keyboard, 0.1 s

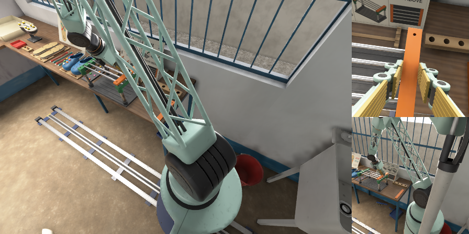R -319 601 789, 25 88 40, 86 -1 -52, 33. Base. Camera 843, 0 81 58, 100 0 0

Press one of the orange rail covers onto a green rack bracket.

> f2 w1 x33
